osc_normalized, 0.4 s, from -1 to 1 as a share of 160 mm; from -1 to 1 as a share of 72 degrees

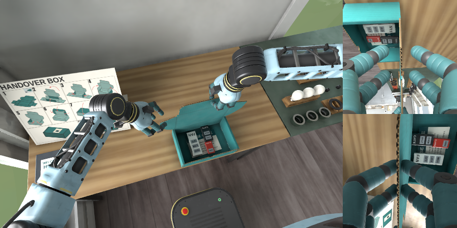R 481 -33 1064, 18 0 -98, -98 0 -18, 0, tips 19 -6 131, 19 7 130, -19 7 131, -19 -6 131. L 483 176 1010, 4 -55 -84, 100 -2 6, 25, tips 19 21 131, 19 -21 131, -19 -21 131, -19 21 131. Base. Camera 231 214 1607, 40 -14 -91, -28 -96 2

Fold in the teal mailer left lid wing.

[-0.089, -0.001, -0.064, -0.006, -0.326, 0.000, 1.00, 0.000, 0.000, 0.000, 0.000, 0.000, 0.000, 0.000, 0.006, 0.002, 0.000, 0.000, 0.000, -0.003, 0.001, 0.001, 0.000, 0.000, 0.000, 0.53, 0.000, 0.000, 0.000, 0.000, 0.000, 0.000, 0.000, 0.000, 0.000, 0.000, 0.000, 0.000, 0.000, 0.000, 0.000]
